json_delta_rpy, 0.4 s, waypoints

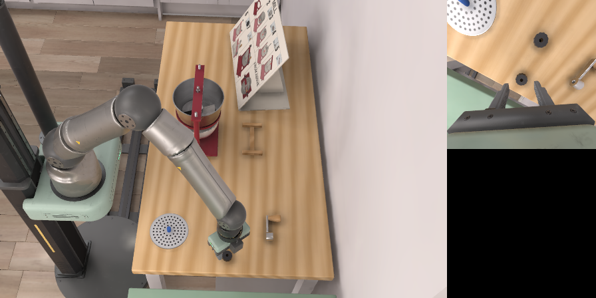R 500 -198 61, 0 0 -100, 80 60 0, 52. Base. Camera 464 -736 1350, 1 57 -82, 100 2 3

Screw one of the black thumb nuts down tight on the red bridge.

{"arm": {"position": {"x": -0.3, "y": 0.8, "z": -22.2}, "rotation": {"roll": 0.0, "pitch": 0.0, "yaw": 1.2}, "grip": 0.46}, "base": {"forward": 0.0, "left": 0.3, "turn_left": 0.0}}
